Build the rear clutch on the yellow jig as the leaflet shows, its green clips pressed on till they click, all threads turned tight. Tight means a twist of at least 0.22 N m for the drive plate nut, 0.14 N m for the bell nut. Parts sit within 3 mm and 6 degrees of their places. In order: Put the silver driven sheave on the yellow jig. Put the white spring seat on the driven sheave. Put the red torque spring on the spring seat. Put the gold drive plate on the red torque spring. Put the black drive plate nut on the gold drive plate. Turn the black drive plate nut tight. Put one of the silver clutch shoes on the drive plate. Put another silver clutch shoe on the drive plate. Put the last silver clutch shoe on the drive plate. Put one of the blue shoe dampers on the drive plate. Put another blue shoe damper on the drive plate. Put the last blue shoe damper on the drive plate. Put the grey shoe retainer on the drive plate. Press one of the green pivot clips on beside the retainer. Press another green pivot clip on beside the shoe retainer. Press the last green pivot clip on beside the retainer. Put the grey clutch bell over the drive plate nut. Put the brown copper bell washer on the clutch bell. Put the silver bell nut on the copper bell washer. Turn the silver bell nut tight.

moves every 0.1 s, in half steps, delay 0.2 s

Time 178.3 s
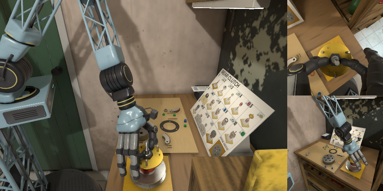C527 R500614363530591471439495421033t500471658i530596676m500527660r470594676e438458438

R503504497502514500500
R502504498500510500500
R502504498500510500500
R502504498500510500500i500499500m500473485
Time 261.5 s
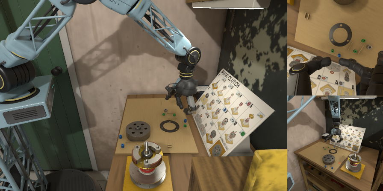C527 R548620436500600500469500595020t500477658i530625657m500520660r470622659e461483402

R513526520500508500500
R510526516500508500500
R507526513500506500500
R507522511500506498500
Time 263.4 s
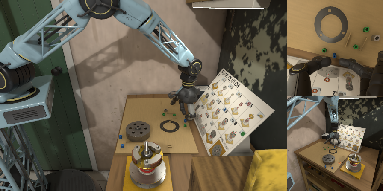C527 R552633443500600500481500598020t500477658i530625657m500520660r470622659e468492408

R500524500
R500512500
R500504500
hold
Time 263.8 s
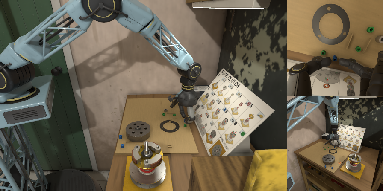C527 R552639443500600500481500598020t500477658i530625657m500520660r470622659e470495409

Rt500502500m500499500r500503497
Rt500505500m500495500
hold
Rt500504500m500495500
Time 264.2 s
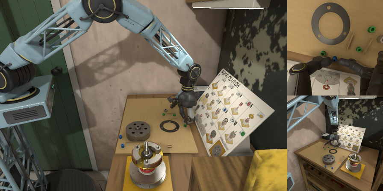C527 R552639443500600500481501598017t500479658i530625657m500519660r470621660e470495409

Rt500503500m500495500
Rt500503500m500495500
Rt500503500m500495500
Rt500499500m500499500
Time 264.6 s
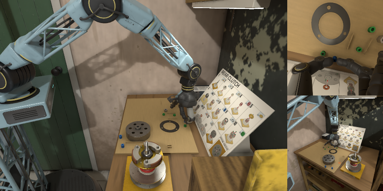C527 R552639443500600499481501598006t500483658i530625657m500512660r470621660e470495409

Rt500501499i500496503m500496498r500501499
Rt500502498i500493506m500496497r500498502
Ri500493506m500496498r500496503
Rt500503499i500492506r500496503
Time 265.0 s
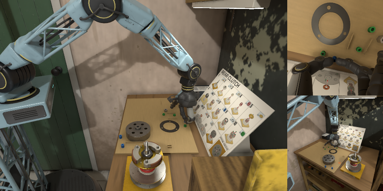C527 R552639443500600499481501598006t500483658i530621660m500512660r470620662e470495409

Ri500492506
Ri500492506r500495504
Ri500492505r500494504
Ri500495503r500496502
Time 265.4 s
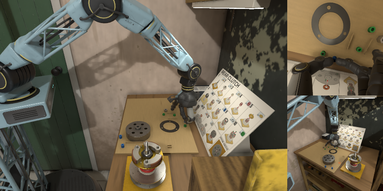C527 R552639443500600499481501598006t500483658i530612667m500512660r470615665e470495409

R500494500t500503498i500496502m500495497r500499501
R500480500i500496502r500495503
R497460497500504500500t500504498i500495503
R493440487500512500500r500497502
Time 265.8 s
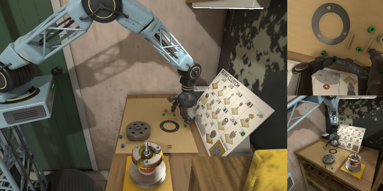C527 R552637443500600499481501598006t500483658i530605671m500512660r470611668e469494409

R485428469500520500500i500497502r500497502
R473426445500526500500i500498501e454442467
R460432425500528502500i500498501r500498501e448440459
R456438416502530502500
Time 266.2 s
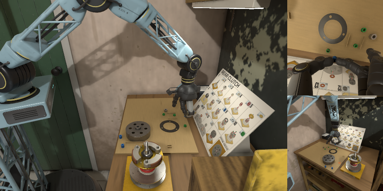C527 R549624437501600499493501600006t500483658i530601673m500512660r470605672e462484406

R456442414502532502500
R455446410500532502500r500499500
R455450408498532502500
R452452406498530502500r500498501
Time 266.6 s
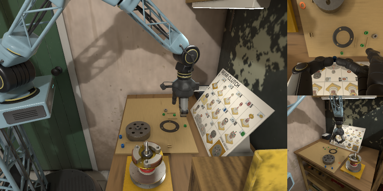C527 R540612420501600500515500599006t500483658i530600674m500512660r470604672e450472398

R450454407500530502500r500497502
R452456406500532500500
R452458406500532500500
R452460406500532502500
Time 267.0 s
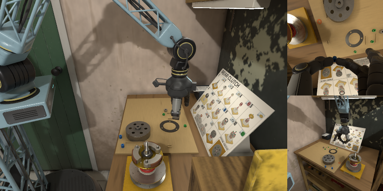C527 R531603401501600500536500593006t500483658i530600674m500512660r470601674e439462393

R449466403500530502500
R449474401500530502500
R449488401498530502500
R449502403498532500500
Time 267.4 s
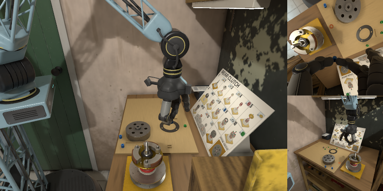C527 R520596381500600500555499583006t500483658i530600674m500512660r470600674e428456388

R457522417500528500500
R466538438500524500500
R479548462500518500500
R492548483
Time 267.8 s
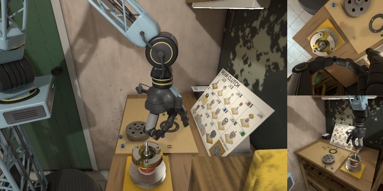C527 R512599364500600500571499571006t500483658i530600674m500512660r470600674e424455384

R497538497
R500524502498500500500
R500512502
hold
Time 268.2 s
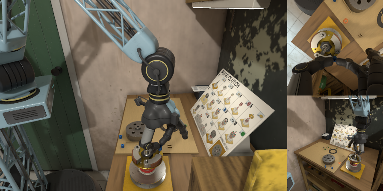C527 R510607362500600500574500568006t500483658i530600674m500512660r470600674e428458382

hold
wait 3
R498500500
R496502501
R496504501
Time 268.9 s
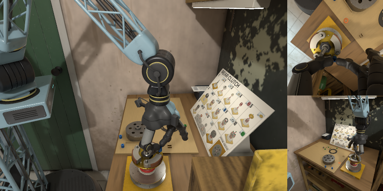C527 R510607362500600500574500568006t500483658i530600674m500512660r470600674e428458382

R498506500
R500508500
R500510502
R500510500
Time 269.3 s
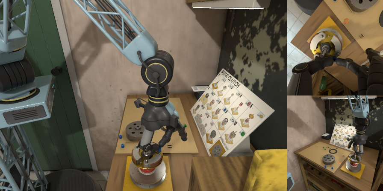C527 R510608362500600500574500568006t500483658i530600674m500512660r470600674e428459382

R500510500
R500508500
R500508500
R500508500
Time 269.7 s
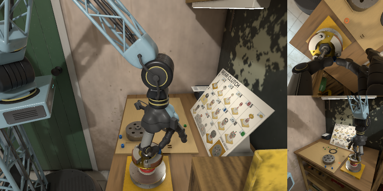C527 R510611362500600500574500568006t500483658i530600674m500512660r470600674e429459381

hold
hold
hold
Rt500503498m500496498r500500499
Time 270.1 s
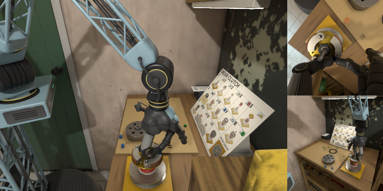C527 R510612362500600500574500568006t500483658i530600674m500512660r470600674e430460381

Rt500501499m500499499r500500499
Rt500499500m500501500r500501500
Rr500501500
Rt500498500m500501500
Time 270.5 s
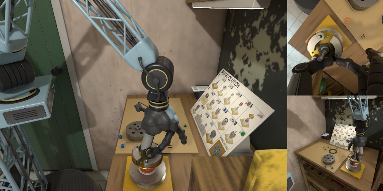C527 R510612362500600500574500568006t500483658i530600674m500512660r470600674e430460381

Rt500496500i500511494m500505500r500510494
Rt500497500i500516490r500516490
Rt500499500i500516489r500516489
Ri500513490r500512491
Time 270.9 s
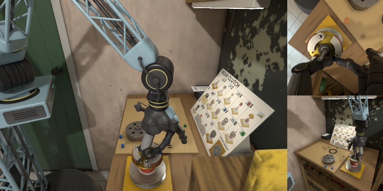C527 R510612362500600500574500568013t500480658i530609669m500516660r470610669e430460381

R500492500i500509492r500509493
R500478500i500506495r500506495
R498454502r500503497
R498430502500502500500
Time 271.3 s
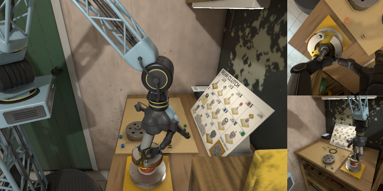C527 R510611362500600500574500568014t500480658i530622659m500517660r470623659e429459382

R490420512500510502500t500497500i500501499m500503500r500502498e455464520
R476426530500522502500r500504497
R456454551502532502500
R440490569502536500500r500502498
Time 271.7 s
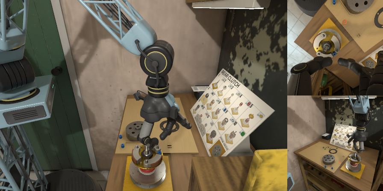C527 R509597364500600500577500564016t500479658i530624657m500519660r470622660e421452386

R428528574500538502500
R426554572500538502500
R429566569500538502500
R432572562500538500500
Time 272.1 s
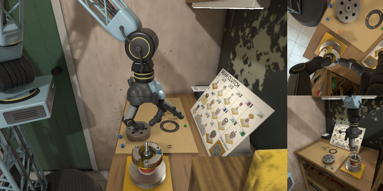C527 R496597377500600500590500543019t500478658i530625657m500520660r470625657e415446396

R436576560502538500500
R437582557502538500500
R442580552500536502500
R449578546500534502500
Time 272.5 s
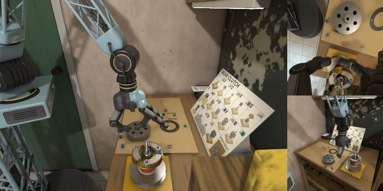C527 R483612390500600500599500517020t500477658i530625657m500520660r470625657e419447401

R461570535500528500500
R473562525500522500500
R485546514500516500500
R493532506500510500500
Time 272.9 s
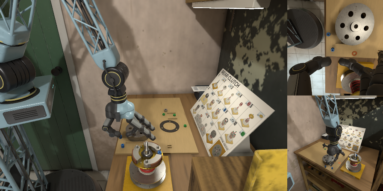C527 R473629399500600500600500492020t500477658i530625657m500520660r470625657e429452406

R498516500
hold
hold
hold
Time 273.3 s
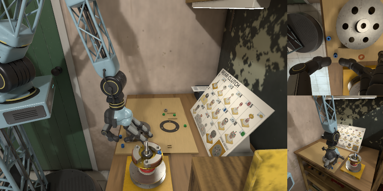C527 R472633400500600500599500488020t500477658i530625657m500520660r470625657e433455406

R500500500
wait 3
R502512500
R504526501
R504530501
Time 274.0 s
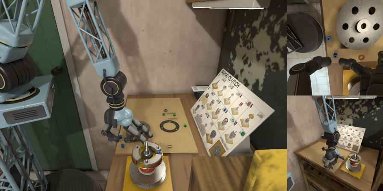C527 R472634400500600500599500488020t500477658i530625657m500520660r470625657e433455406

R502524500
R500512500
hold
hold
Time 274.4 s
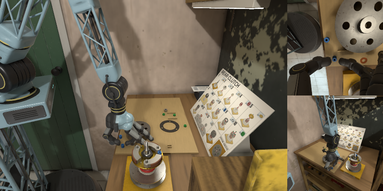C527 R473639400500600500599500488020t500477658i530625657m500520660r470625657e438459405

Rt500502500m500498500
Rt500506500m500495500
Rm500495500
Rm500494500
Rt500503500m500494500
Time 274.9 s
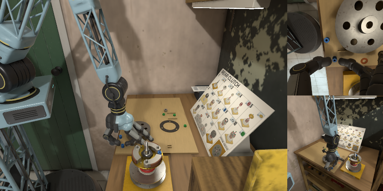C527 R473639400500600500599500488012t500481658i530625657m500516660r470625657e438459405

Rt500503500m500494500
Rt500499499m500499499
Rt500501498i500498502m500497497r500497502
Ri500494505m500497497r500493506
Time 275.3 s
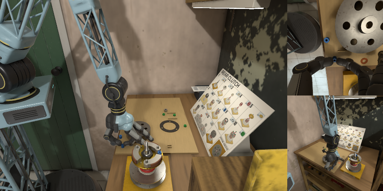C527 R473639400500600500599500488006t500483659i530625657m500512661r470625657e438459405

Rt500503499i500493506m500496499r500493506
Ri500492506r500492506
Ri500492506r500492506
Ri500492506r500492506
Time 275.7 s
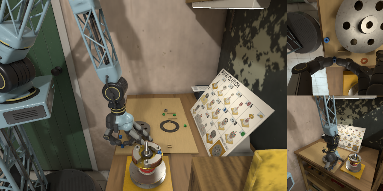C527 R473639400500600500599500488006t500483658i530619662m500512660r470618662e438459405

Ri500493505r500492505
R500494500t500503498i500492505m500496498r500494504
R500480500i500493504r500495503
R505456497t500504498i500493504m500495497r500494503
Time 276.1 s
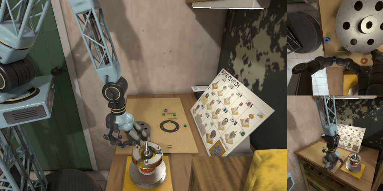C527 R473639400500600500599500488006t500483658i530610668m500512660r470608669e438458405

R514432491502502500500
R531414481502506500500i500496502r500496502
R542404470500510500500
R551402462500510500500
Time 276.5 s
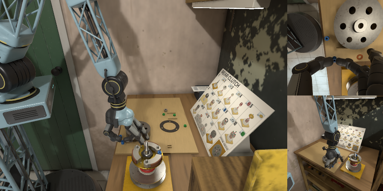C527 R475628399500600500599500487006t500483658i530602673m500512660r470602673e427451405

R553404451500510500500
R551414437500512500500
R551428425500512502500
R545456418500510502500
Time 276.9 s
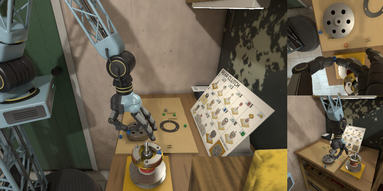C527 R486607388501600500598499479006t500483658i530600673m500512660r470601673e417445406

R541488419500510500500
R529518436500508500500
R518532461500506500500
R506532482
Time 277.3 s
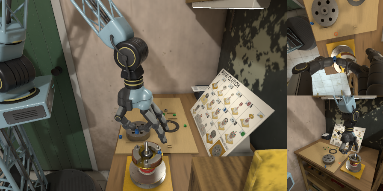C527 R494602374500600501596500473006t500483658i530600673m500512660r470601673e420448400

R501522496
R500510500498500498500
hold
hold
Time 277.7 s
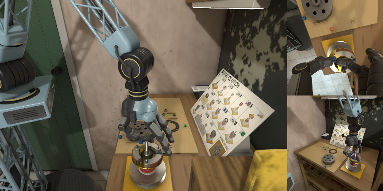C527 R495607371500600501596501471006t500483658i530600673m500512660r470601673e424450398

hold
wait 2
R500502502
hold
R501502504
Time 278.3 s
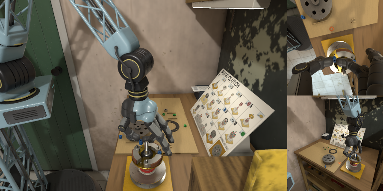C527 R495607371500600500596500471006t500483658i530600673m500512660r470601673e424450398

R499500504
R499502504
R500506502
R500508500
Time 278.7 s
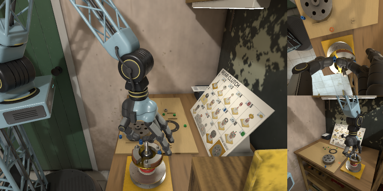C527 R495608372500600500596500471006t500483658i530600673m500512660r470601673e424450399

R500510500
R500510500
R500510500
R500510500
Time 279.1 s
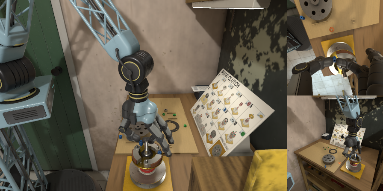C527 R495610372500600500596500471006t500483658i530600673m500512660r470601673e425451398

R498510500
R500508500
R500504500
hold
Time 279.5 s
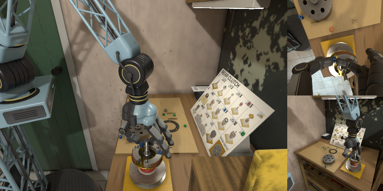C527 R495612372500600500596500471006t500483658i530600673m500512660r470601673e426452398

hold
Rt500502499m500497499
Rt500499500m500499500
Rm500501500
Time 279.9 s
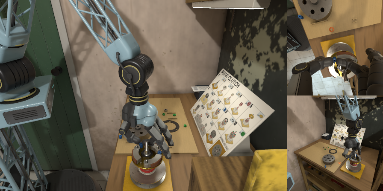C527 R495612372500600500596500471006t500483658i530600673m500512660r470601673e426452398

hold
Rt500498500i500504498m500504500r500504498
Rt500497500i500514492m500505500r500514492
Rt500498500i500516490r500516490
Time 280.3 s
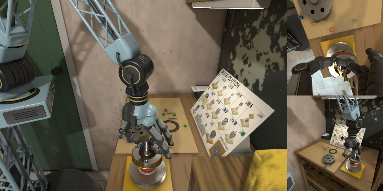C527 R495612372500600500596500471008t500482658i530601673m500513660r470601673e426452398

Ri500516489r500515489
R500492500i500511491r500511491
R500480500i500508494
R496466509500504500500r500505496
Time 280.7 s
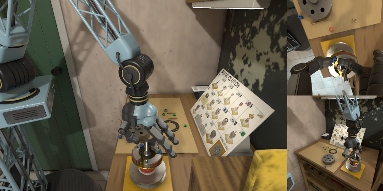C527 R495611372500600500596500471014t500480658i530620661m500517660r470620661e426452398

R485456524500512500500
R473458545500522500500t500497500i500501499m500503500e456470532
R464468566500530500500
R456488578500536502500
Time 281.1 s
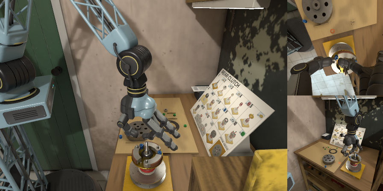C527 R493603376501600500593499463015t500480658i530624657m500518660r470625657e419447402

R453506582500538502500
R452522578500538500500
R452534577502538500500
R453544572502538502500
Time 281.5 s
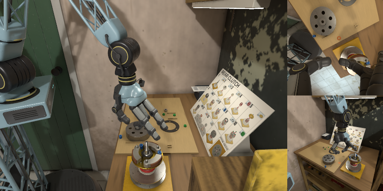C527 R483604392500600499580499441019t500477658i530625657m500520660r470625657e414443412

R456552567502536502500
R460560560500536500500
R461568556500536500500
R466570549500536502500
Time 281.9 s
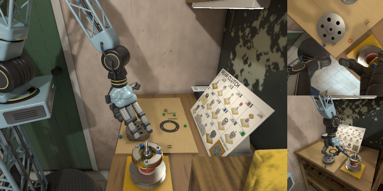C527 R474614406500600500562500422020t500477658i530625657m500520660r470625657e417444418

R473566537502532500500
R483558526502526500500
R487548515500520500500
R494538510500514500500
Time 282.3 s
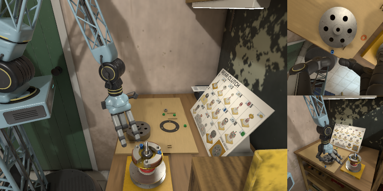C527 R469627414500600500542500409020t500477658i530625657m500520660r470625657e427450423

R499524504500508500500
R500514500
hold
hold
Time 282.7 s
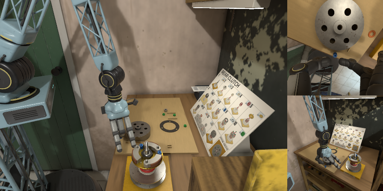C527 R468633415500600500536500407020t500477658i530625657m500520660r470625657e433453424

hold
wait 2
R500512500
R502524498
R502530498
